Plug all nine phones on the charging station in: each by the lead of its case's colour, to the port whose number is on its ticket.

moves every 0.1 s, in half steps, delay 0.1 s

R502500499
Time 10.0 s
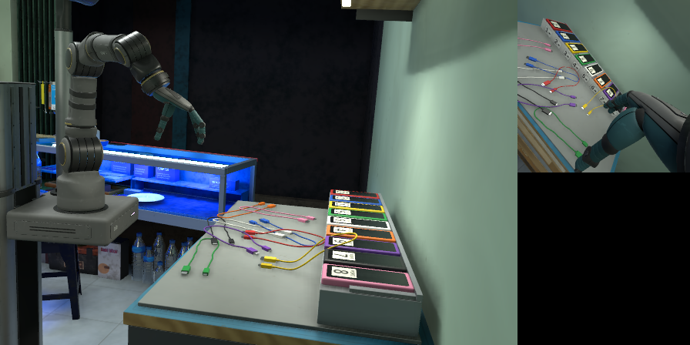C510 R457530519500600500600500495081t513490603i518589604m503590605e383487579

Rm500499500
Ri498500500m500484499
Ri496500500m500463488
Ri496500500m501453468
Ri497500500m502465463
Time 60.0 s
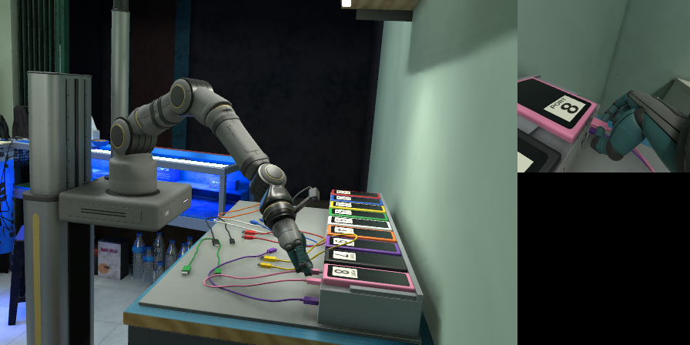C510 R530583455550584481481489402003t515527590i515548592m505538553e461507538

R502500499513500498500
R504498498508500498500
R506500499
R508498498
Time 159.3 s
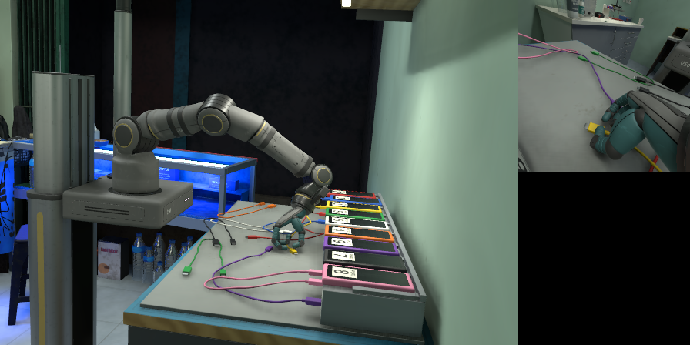C510 R527598533519586452402514486004t515528590i515552591m506537562e476518557

R506506499t499498502
R506506499
R508506498t498497502
hold
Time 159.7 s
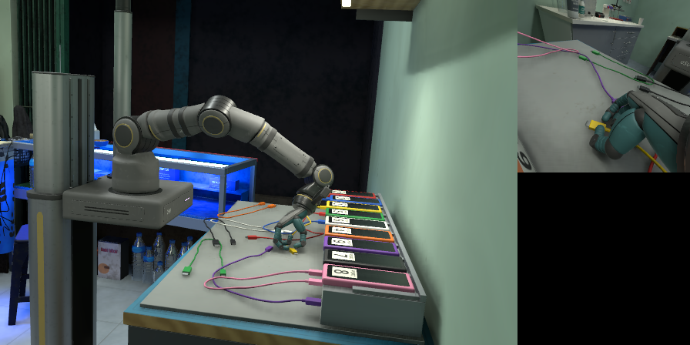C510 R528598533519586452402514486003t516529589i515552591m506537562e476519557

Rt498496503
Rt498496503
hold
Rt500501499
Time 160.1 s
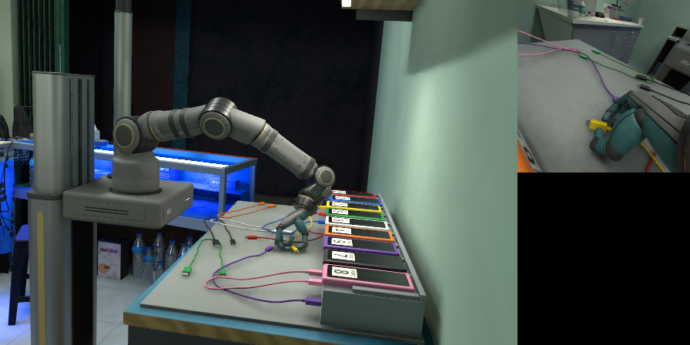C510 R529599533518586452402514486007t514525592i515552591m506537562e477520558

Rt501502499
hold
hold
hold
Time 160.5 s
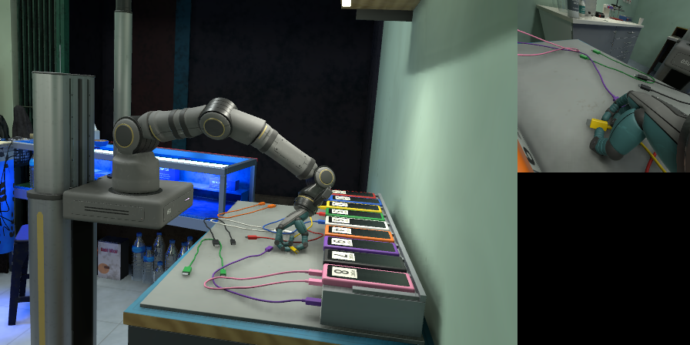C510 R529599533518586452402514486006t515526591i515552591m506537562e477520558

hold
R497500499500490504500t500499499i500502500
R495500498499482507500
R492500497498474510500t500499500
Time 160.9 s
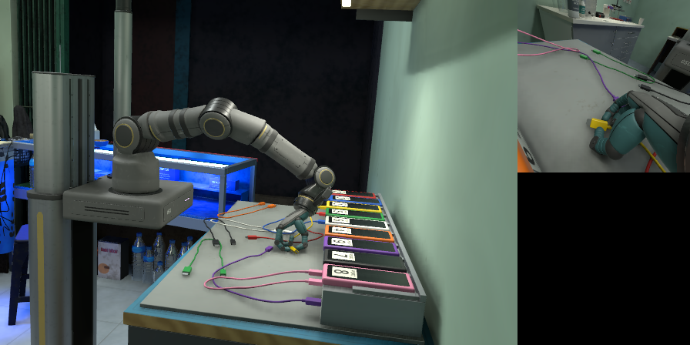C510 R529599533519586453402512483006t515526590i515553591m506537562e477519558

R491498495496474511500
R492498497497482508500
hold
hold
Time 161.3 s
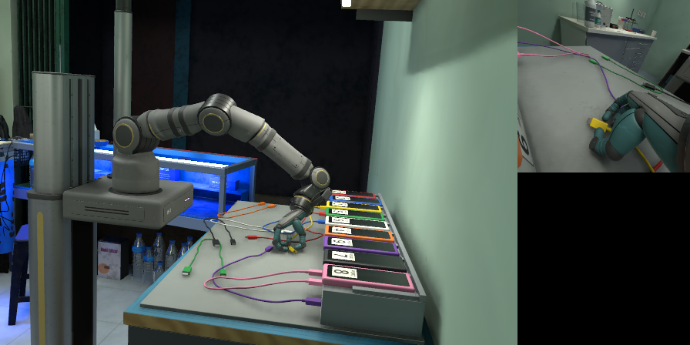C510 R527599532520587454405507470008t515525591i515554591m506537562e476517558

R500500500
hold
hold
hold
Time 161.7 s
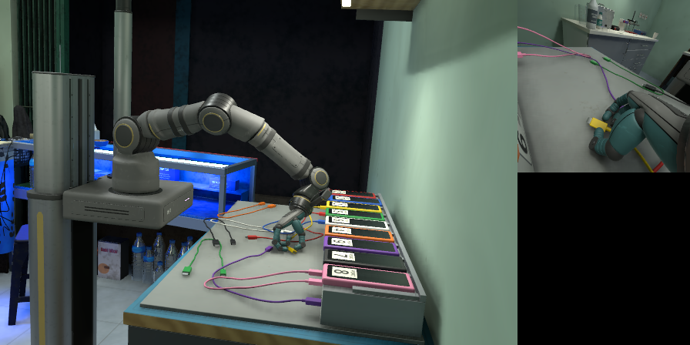C510 R527599532520587454405506470008t515525591i515554591m506537562e476517558

hold
hold
hold
R501500497498502510500t500502500i500499500
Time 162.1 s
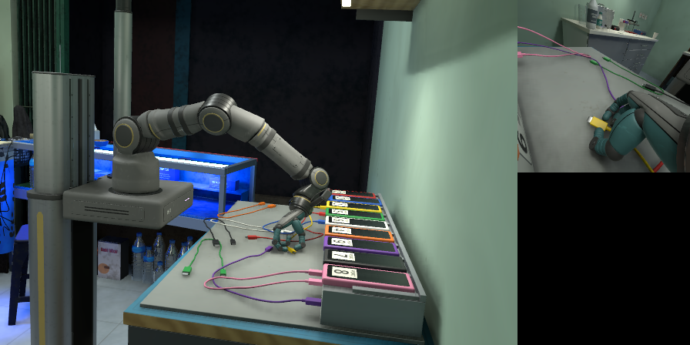C510 R527599532520587454405506470008t515525591i515554591m506537562e476517558

R502498499495504518500t500505500i500495501
R500500500495504518500
R500496500i501495500
R499478503t500499499i501498498
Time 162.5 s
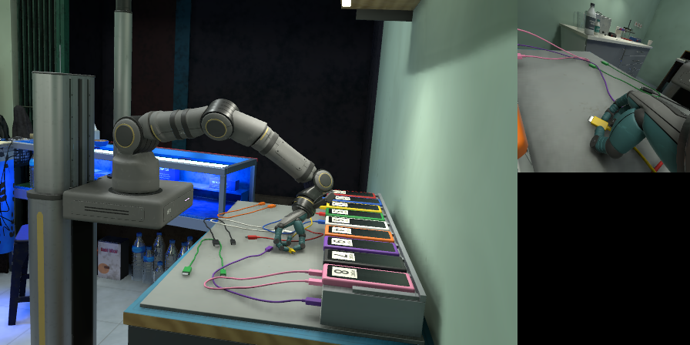C510 R527599532512587452404498472003t515528591i515551593m506537562e478522560

R500454509500496500500t500502498i501495497m500500499
R502426528499484498500t501506496i501493495m500500497
R505412548499470498500
R509422580501454497500t501507497i502492496m500500497
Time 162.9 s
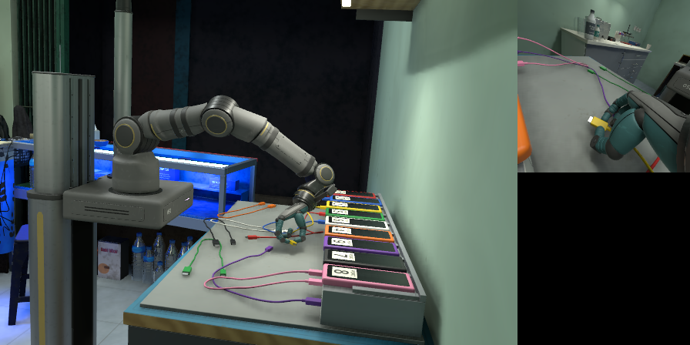C510 R528590535515587452406498467003t515528590i515550592m506537560e476512561

R513444607501444497500m500500497
R514470624500438496500i501492496
R516488632500436496500m500500497
R517496634502434495500
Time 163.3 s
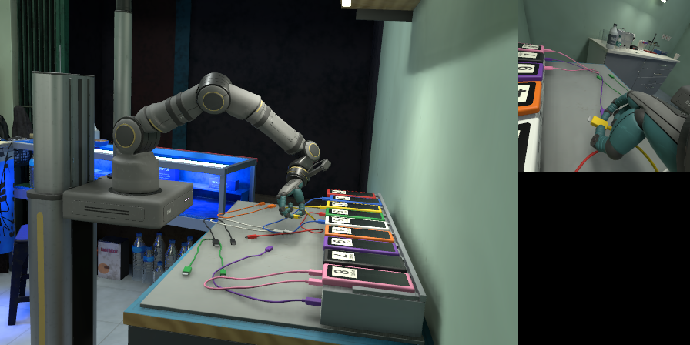C510 R530581554532586460422499437002t515529589i515550592m506537557e472501568

R517500634505434496500
R517500634505434496500m500500498e494482534
R517500629505436496500e498490532
R530506610503442496500t500504500i501494497m500501498
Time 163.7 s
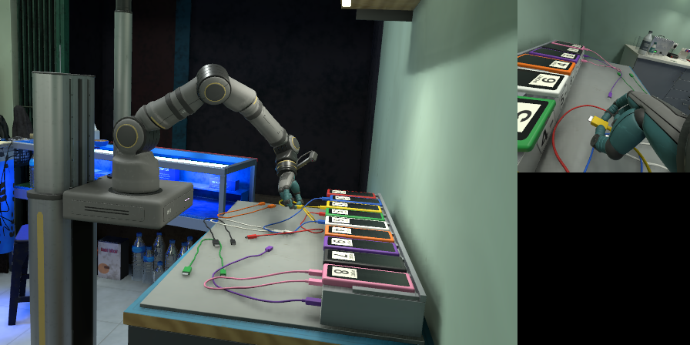C510 R534581579547586478453502412002t515529589i515550592m506537554e471497575

R544510583504452498500t500501500i501496498
R556512544502468499500m500500501
R559508512t500503499i501495497
R542504495t500504499m500500501
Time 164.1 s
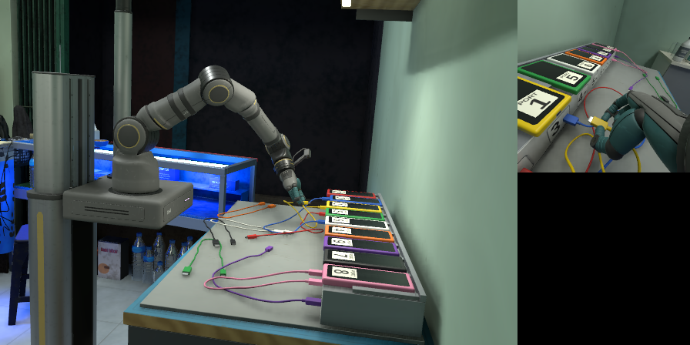C510 R542582593552585492479504402003t515528590i515550592m506538553e473501578

Rt500503499
Ri501496498
hold
hold
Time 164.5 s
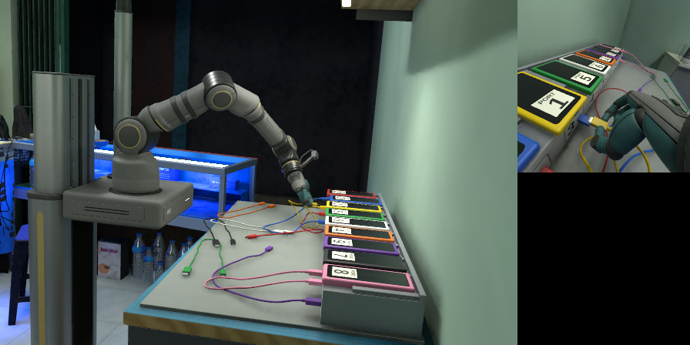C510 R546583592552585493480504402003t515528590i515550592m506538554e474502578

hold
hold
R510498498509500500500
R518498496519500502500
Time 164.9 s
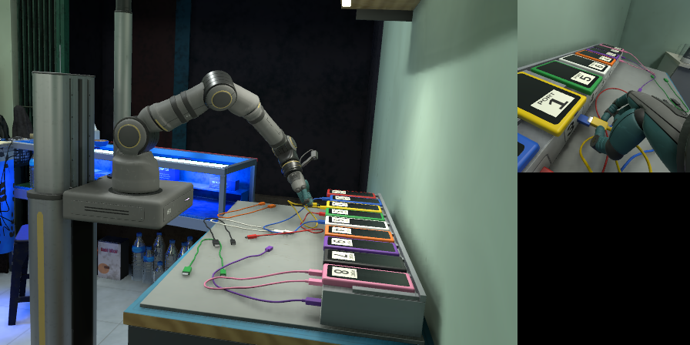C510 R546583592552585494480505402003t515528590i515550592m506538554e474502578

R523498493521500503500
R523498493517498503500
R519498493510500502500
R514498496
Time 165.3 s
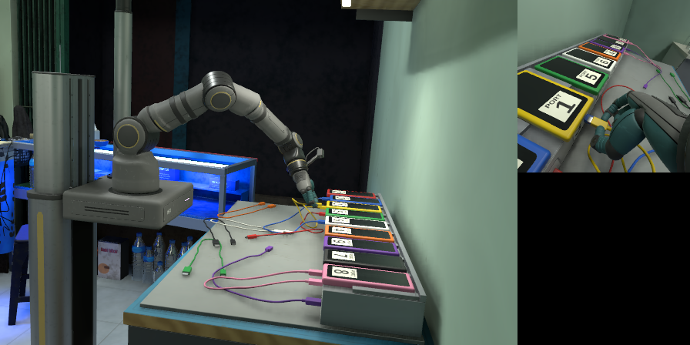C510 R550583592550586503480515403003t515528590i515550592m506538554e474503575

R510498498
R510500498
R512500497
R514500496
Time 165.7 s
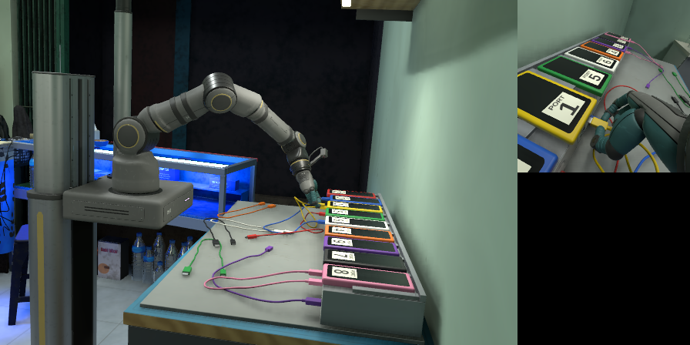C510 R552583592550586503479516403003t515528590i515550592m506538554e475504575

R514500496
R512498497
hold
R504498498
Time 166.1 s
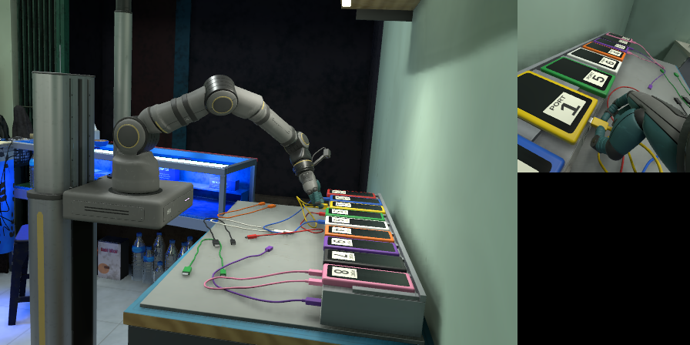C510 R554583591550586503479516403003t514528590i515550592m506538554e475505576

R504500498t501503500i500495497
Rt502504499i501494496
Rm500500499
Rt501506499i501493496
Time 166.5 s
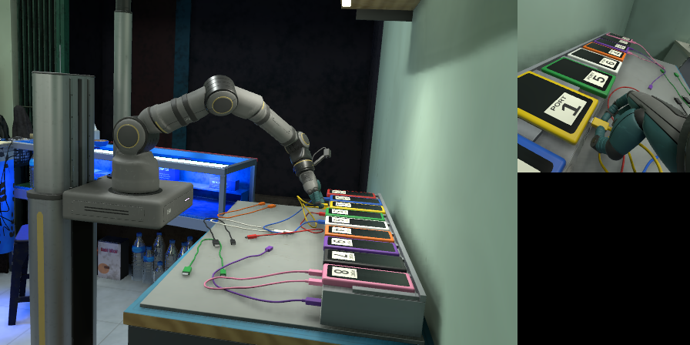C510 R554583591550586503479516403003t515528590i515549591m506538554e476505576

Rt501506498
Rt501508497i502491495
Rt502515493i503485490m500500501
Rt503520489i505480485
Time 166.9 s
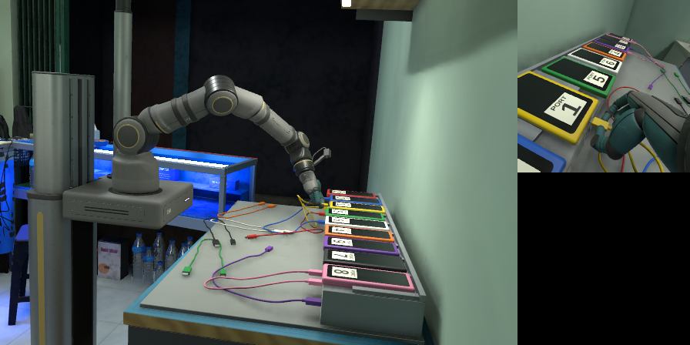C510 R554583591550586503479516403002t515529590i516550592m506538553e476505576

R505500497501504502500m499500500
R508500498501508502500t503520488i504479484m500500499
R510500498501512502500
R510498498503514501500i505479483
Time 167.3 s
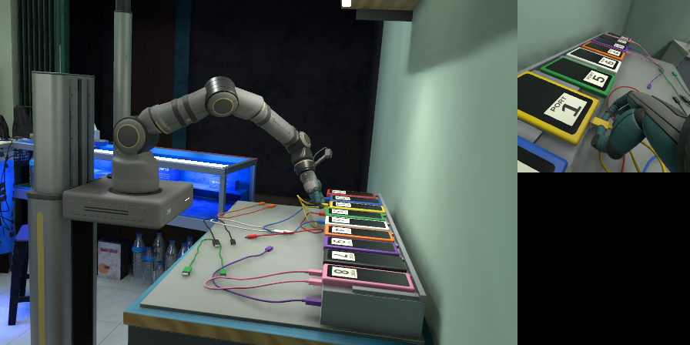C510 R554583591550587502475516404001t514530590i515550592m505538553e476507577

R512498497504514500500
R514498496506514499500
hold
hold
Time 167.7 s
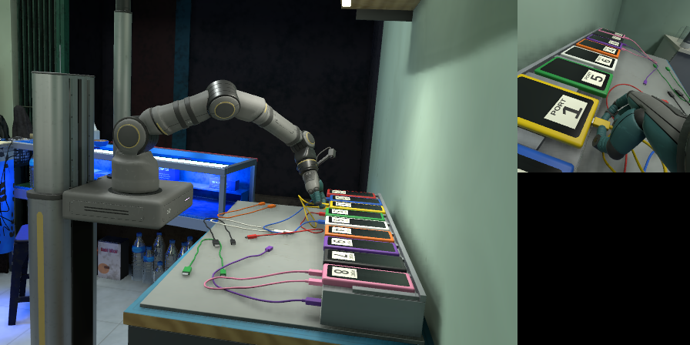C510 R555583591549587500468518407001t513530589i515550592m506538553e477509578

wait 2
R505500496t503511495i503487492
R502500495t500501500i500498500
Rt500499500i500501500
Rt500498500i500502500
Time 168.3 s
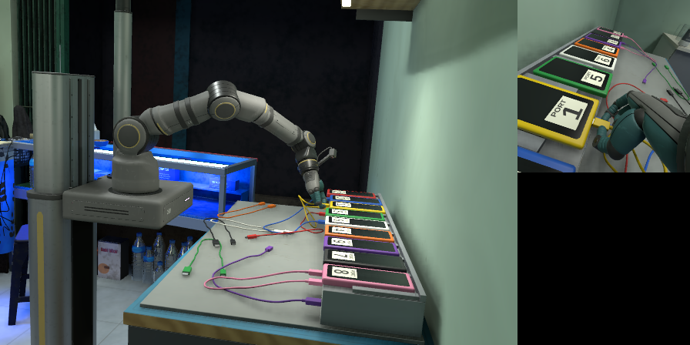C510 R555582591550587500468519407003t512529590i515550593m506538553e477509578

R499500498498498501500t501498500i500502500
R493500499494494501500t501497500i500503499
R485500501485486501500
R479500503477480502500m500500501
